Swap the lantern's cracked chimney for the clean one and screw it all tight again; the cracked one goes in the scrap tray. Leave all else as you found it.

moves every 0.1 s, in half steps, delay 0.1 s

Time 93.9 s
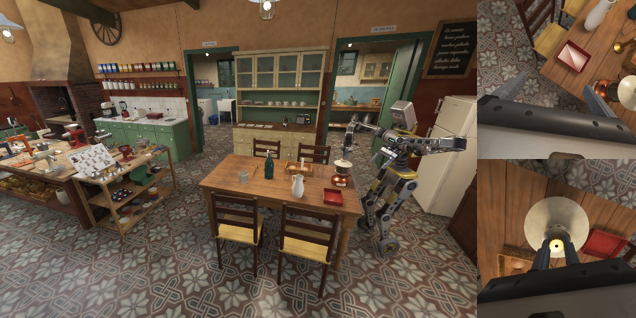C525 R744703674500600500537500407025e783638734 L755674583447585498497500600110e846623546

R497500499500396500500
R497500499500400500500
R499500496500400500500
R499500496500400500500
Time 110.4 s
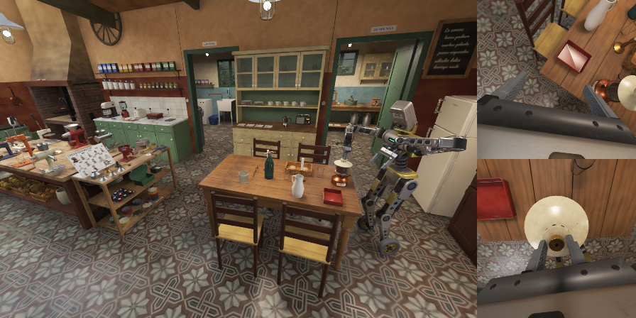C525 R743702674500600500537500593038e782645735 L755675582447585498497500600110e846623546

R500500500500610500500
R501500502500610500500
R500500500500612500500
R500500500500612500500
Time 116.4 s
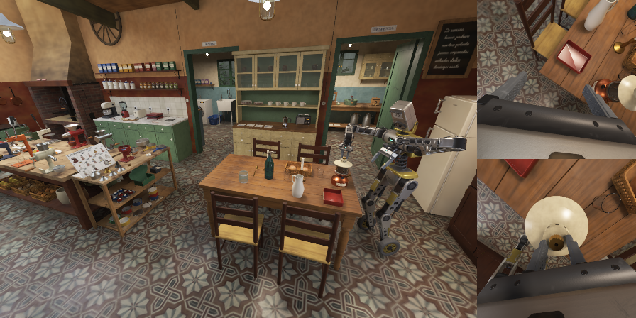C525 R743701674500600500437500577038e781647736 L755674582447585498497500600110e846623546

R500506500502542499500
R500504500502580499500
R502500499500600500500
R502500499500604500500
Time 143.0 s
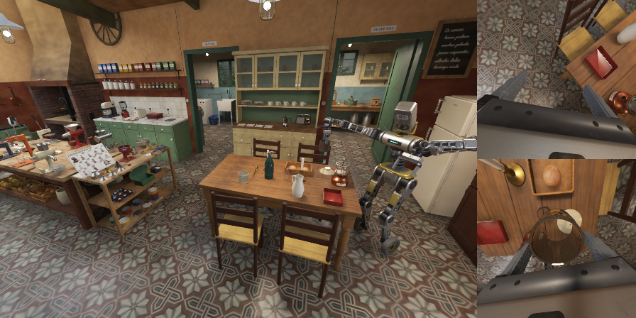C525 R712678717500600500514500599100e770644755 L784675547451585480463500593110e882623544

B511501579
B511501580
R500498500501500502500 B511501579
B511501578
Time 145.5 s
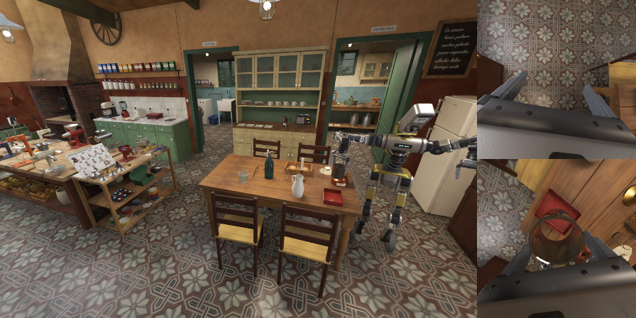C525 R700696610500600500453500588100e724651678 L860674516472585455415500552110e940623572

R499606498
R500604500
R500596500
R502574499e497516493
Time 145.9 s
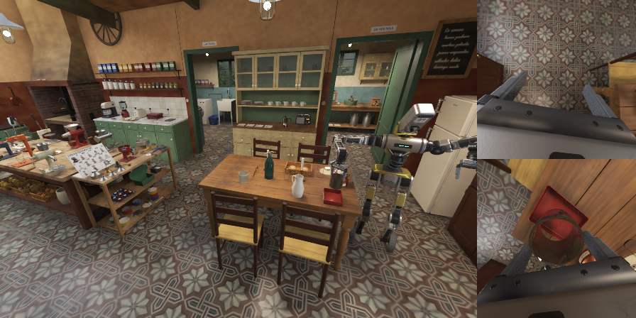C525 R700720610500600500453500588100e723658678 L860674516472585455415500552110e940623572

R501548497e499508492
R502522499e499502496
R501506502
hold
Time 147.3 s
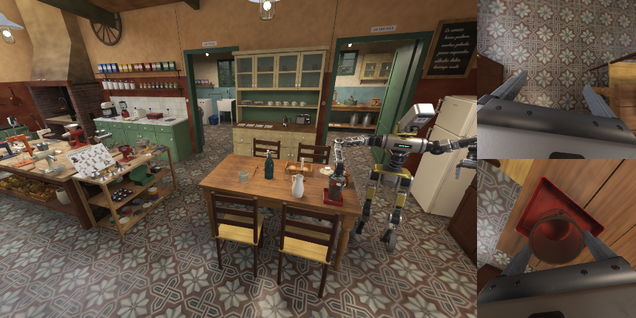C525 R700745610500600500453500588100e723665673 L860674516472585455415500552110e940623572

R502518499
R500510500
hold
hold
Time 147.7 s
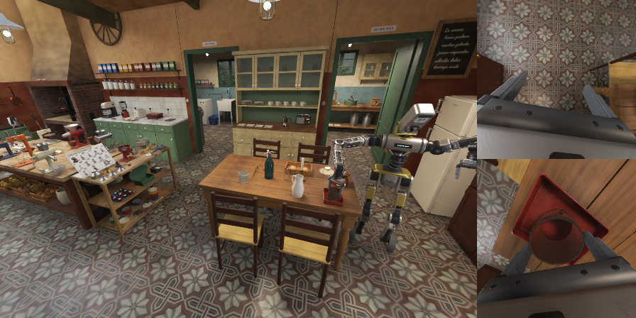C525 R700748610500600500453500588100e724666673 L860674516472585455415500552110e940623572

hold
hold
R500500500500500500511
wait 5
R501476502
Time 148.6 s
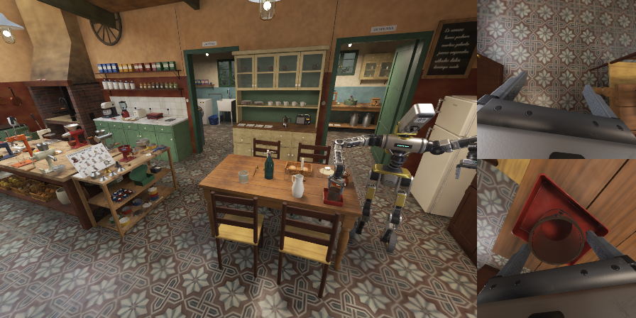C525 R700748610500600500453500588110e724666673 L860674516472585455415500552110e940623572

R500454506500502500500
R502442527500506500500
R504442550500510500500
R505442569500514500500
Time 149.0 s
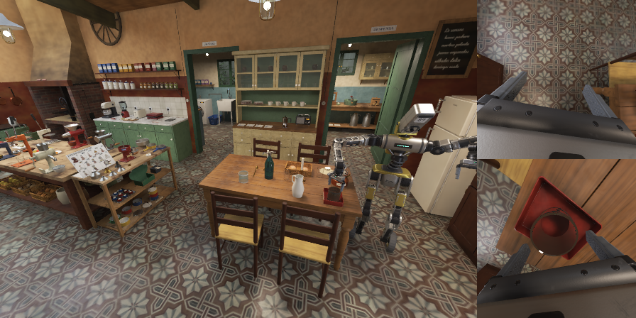C525 R701738614499600500455500589110e723662681 L860674516472585455415500552110e940623572

R506442577501516497500
R507444581501516497500
R507444581500516500500
R506446583500516500500
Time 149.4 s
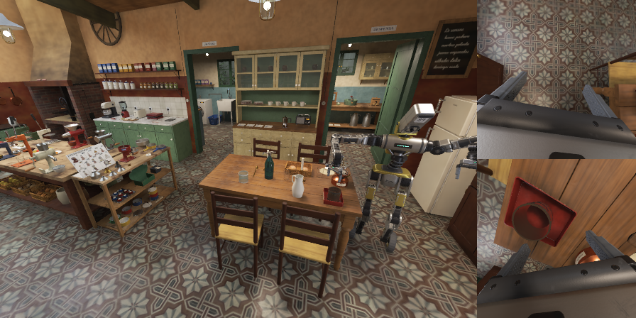C525 R702726631500600500466500594110e727659700 L860674516472585455415500552110e940623572

R506446583500514500500
R506448583502516499500
R507448585502516499500
R505448586502516499500
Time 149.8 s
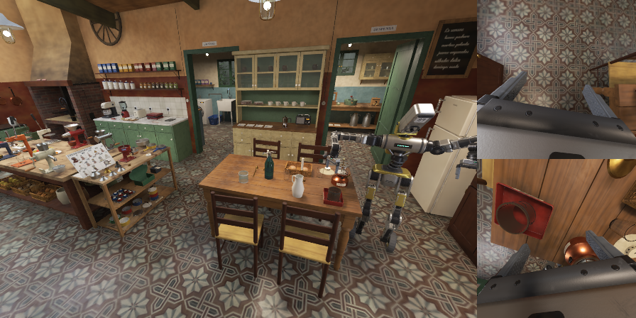C525 R703714649500600500478500598110e735659716 L860674516472585455415500552110e940623572

R505450586501514497500e542514555
R507452585499514498500e545522551
R507452585500516500500
R506456583502516499500
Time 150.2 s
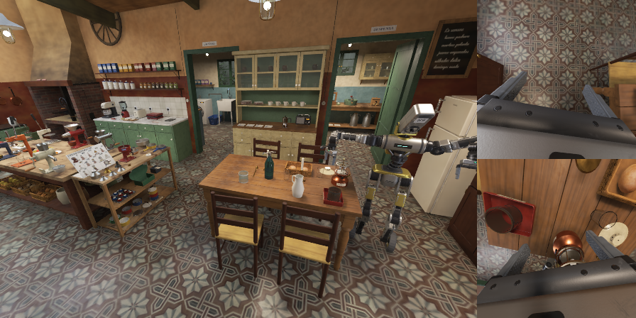C525 R705702668500600499489501599110e745662728 L860674516472585455415500552110e940623572

R506462579502514499500e543488539
R504476562500510500500e539474535
R503490542500506500500e526474524
R499498520502504499500
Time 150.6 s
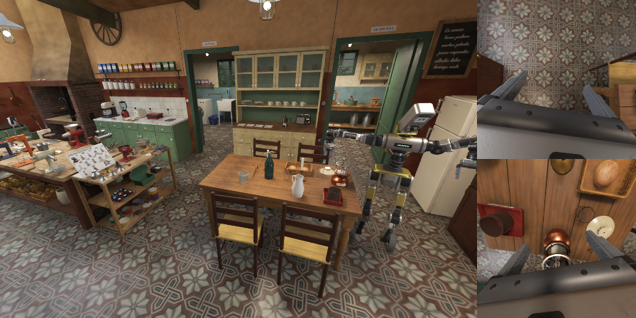C525 R706696684500600500499500600110e754659735 L860675516472585455415500552110e940623572

hold
R500500500
hold
hold
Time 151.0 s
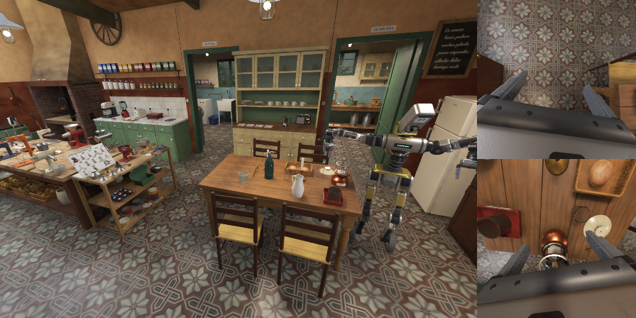C525 R706695685500600500500500600110e754658735 L860674516472585455415500552110e940623572

B506500505
B516500514
B528501524
B539501532
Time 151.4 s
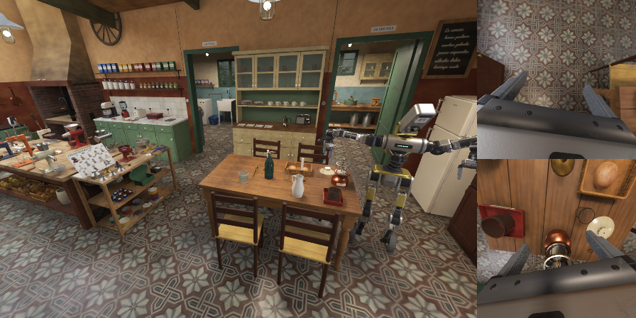C525 R702695674500600500496500600110e748658726 L862674512474585454413500549110e940623570

R498500494 L501502497 B549502540
B556502546
L501502497 B561503551
B564503553
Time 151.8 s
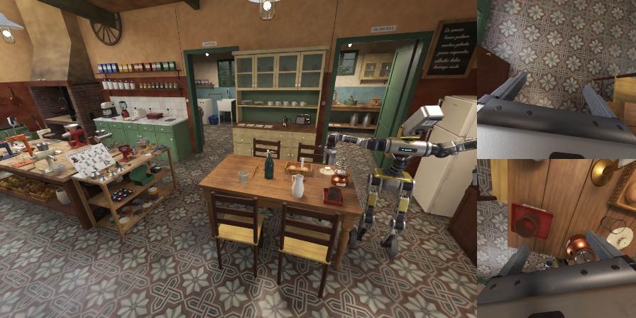C525 R690695632500600500482500598110e728658690 L871674493480585451407500537110e940623562

R502500499 B565503554
B563503554
B560503551
B555503546
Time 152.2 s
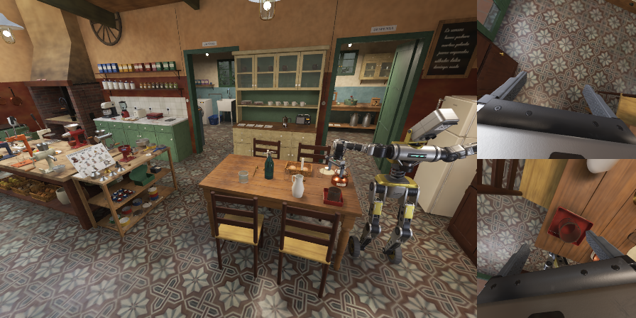C525 R683696580500600501466500594110e712658644 L885674473489585448402500521110e942623553

B548502540
B539501533
B528501525
R500500504 L499498503 B517501515
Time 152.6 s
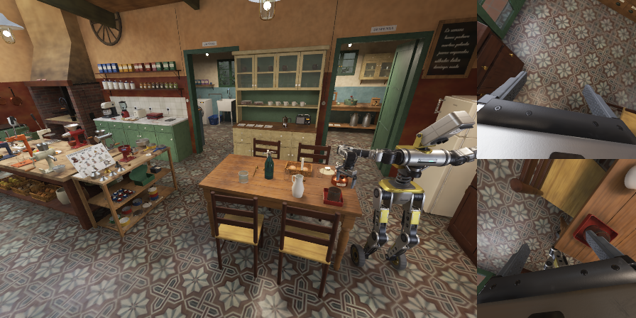C525 R684696547500600501457499590110e705658614 L895675462494585447401500511110e944623547

R500498506 L499498503 B507500505
B503500498
B505500495
B510500492
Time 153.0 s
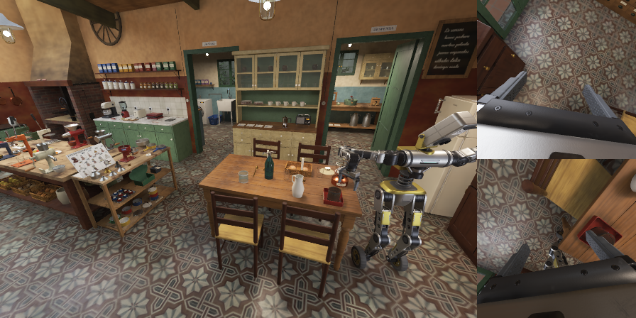C525 R684695545500600500457500590110e705658611 L895674460494585447401500510110e944623545

B516499488
B521499485
B525500482
B528500479
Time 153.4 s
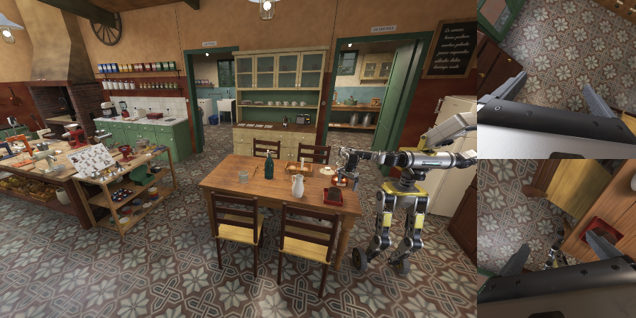C525 R681695543500600500460500592110e705658608 L889674448492585447401500515110e941623531

R500500500 L499502498 B532499476
B536499473
B539499470
R500500500 B543499468
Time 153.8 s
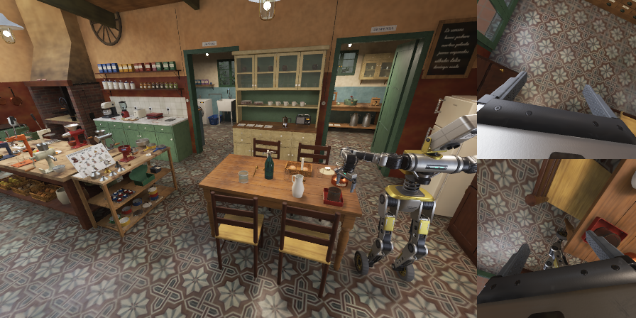C525 R676695540500600500468500595110e706658603 L875674428488585448403500523110e934623507

B547499465
B550498462
B553498460
B556498458
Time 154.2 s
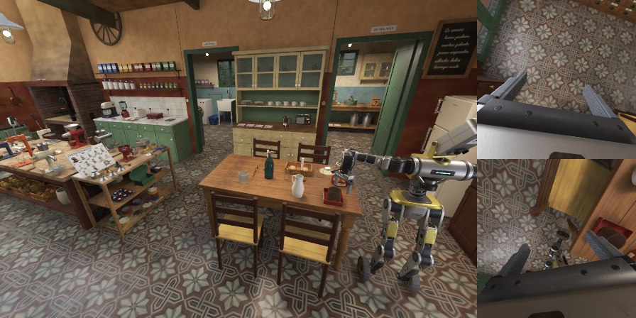C525 R669695536500600500479500598110e706658595 L854674402482585450406500534110e921623473

B559497456
L499500498 B561497453
R498502501 B564497451
B566497450
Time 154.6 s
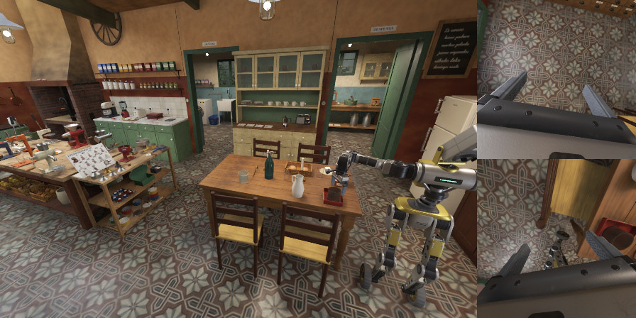C525 R659695533500600500493500600110e704658586 L823674374475585453412500547110e900623435

B568497449
B569497448
L498500501 B571496446
B572496445
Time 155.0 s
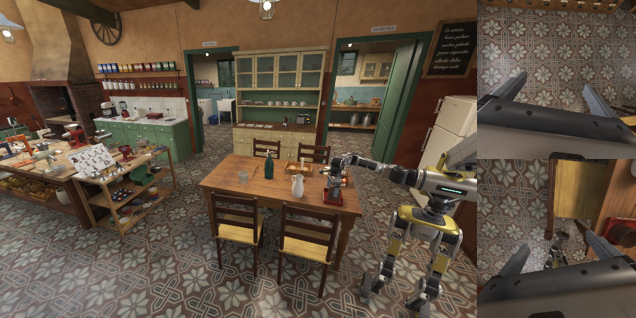C525 R648695530500600500509500600110e701658576 L785674347468585458420500560110e870623395

B573496444
B574497444
B575496444
B575496444
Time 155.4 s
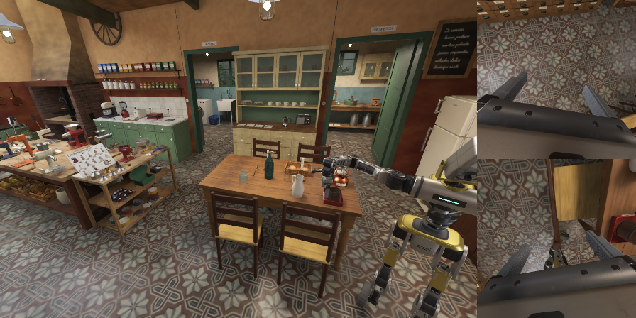C525 R636695530500600500526500596110e695658565 L739675326461585464432500573110e831622358

B574496444
B574496444
B574496444
B573497444
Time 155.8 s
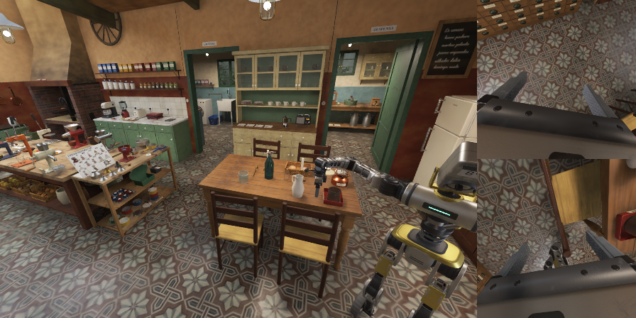C525 R623695531500600500542500591110e688658556 L690674313456585471445500584110e786622329

B572497445
B571496447
B569496448
B567497449
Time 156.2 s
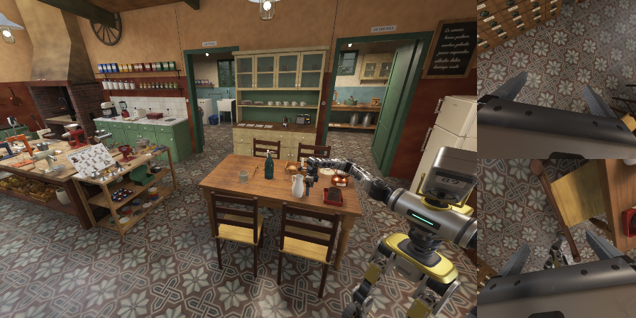C525 R612695535500600500557500582110e680658549 L641675308452585479460500592110e739622308

B565497450
B563497452
B561498454
B558498456
